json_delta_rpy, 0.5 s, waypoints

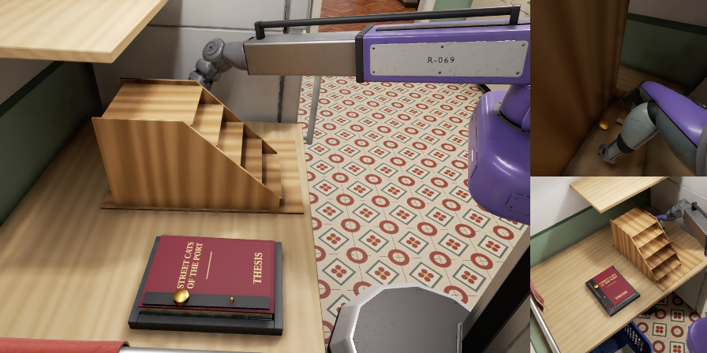R 803 96 51, -23 43 -87, 88 48 0, 53, tips 15 -3 122, 15 94 121, 7 36 87, -8 32 78, -18 32 70. Base. Camera 288 774 576, 29 -73 -62, -92 -40 4

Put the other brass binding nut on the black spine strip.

{"arm": {"position": {"x": -2.3, "y": 4.9, "z": -5.2}, "rotation": {"roll": -1.4, "pitch": -2.1, "yaw": 2.1}, "grip": 0.29, "thumb": {"thumb_x": 0.2, "thumb_y": 18.0, "thumb_z": -15.1}, "index": {"index_x": 0.9, "index_y": -19.2, "index_z": -15.3}, "middle": {"middle_x": 0.0, "middle_y": -0.1, "middle_z": 0.0}, "ring": {"ring_x": 0.0, "ring_y": -0.2, "ring_z": 0.1}, "little": {"little_x": 0.6, "little_y": 0.5, "little_z": 0.4}}}
